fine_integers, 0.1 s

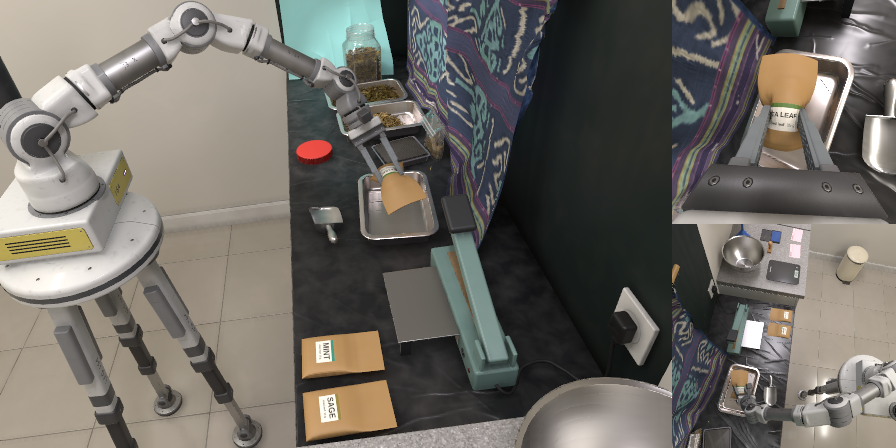R 697 119 117, 38 -45 -81, -93 -17 -33, 39. Camera 545 -879 798, 1 78 -63, 99 -9 -10
69662,11862,11733,21462,-19619,9411,3891

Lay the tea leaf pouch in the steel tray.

70076,13222,8308,20803,-20315,9521,3868
